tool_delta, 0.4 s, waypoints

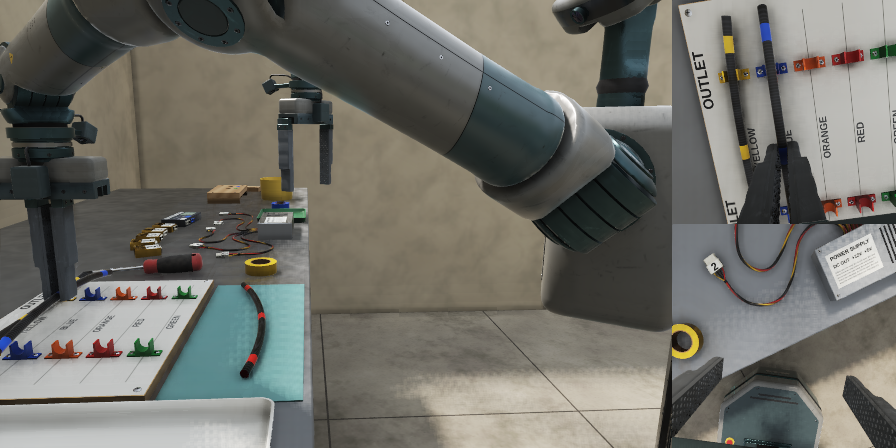R -59 114 996, 0 100 0, 51 0 86, 128. L -349 204 579, 0 100 0, 100 0 5, 9. Camera 263, 0 20 98, 100 0 0

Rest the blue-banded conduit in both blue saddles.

R500500500500500500500 L499499529500500499492
